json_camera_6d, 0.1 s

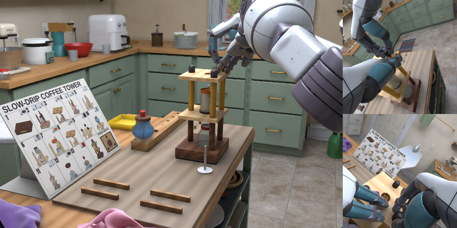R 179 -181 1327, 0 95 30, -98 -7 21, 10, tips 22 35 153, 34 68 155, 8 64 154. L 216 -94 1187, 1 98 22, 35 20 -92, 37, tips 73 -128 92, 37 -177 119, 6 -193 121. Base. Camera 559, 0 -96 -30
{"right": {"position": [0.179, -0.181, 1.327], "rotation": [-0.220, 0.289, -0.932, -0.975, -0.069, 0.209], "gripper": 0.010, "thumb": [0.022, 0.035, 0.153], "index": [0.034, 0.068, 0.155], "middle": [0.008, 0.064, 0.154]}, "left": {"position": [0.216, -0.094, 1.187], "rotation": [0.938, -0.085, 0.335, 0.345, 0.202, -0.916], "gripper": 0.037, "thumb": [0.073, -0.128, 0.092], "index": [0.037, -0.177, 0.119], "middle": [0.006, -0.193, 0.121]}, "base": [0.000, 0.000, 0.000]}

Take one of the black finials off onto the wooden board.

{"right": {"position": [0.177, -0.186, 1.326], "rotation": [-0.220, 0.289, -0.931, -0.975, -0.068, 0.210], "gripper": 0.000, "thumb": [0.024, 0.062, 0.144], "index": [0.031, 0.054, 0.149], "middle": [0.007, 0.050, 0.147]}, "left": {"position": [0.216, -0.083, 1.187], "rotation": [0.939, -0.097, 0.330, 0.340, 0.113, -0.934], "gripper": 0.022, "thumb": [0.072, -0.128, 0.092], "index": [0.037, -0.178, 0.119], "middle": [0.007, -0.170, 0.143]}, "base": [0.000, 0.000, 0.000]}
